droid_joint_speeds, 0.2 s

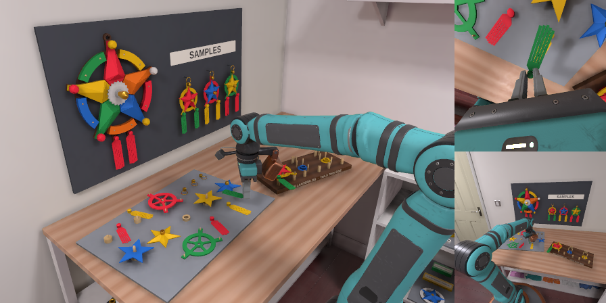R joints 27 -20 124 0 75 125, 405 -173 96, 0 1 -100, 46 -89 0, 13. Camera 85 719 708, 36 -82 -44, -92 -39 -1

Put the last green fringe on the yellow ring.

[0.19, 0.01, -0.03, 0.01, 0.01, -0.86, 0.92]
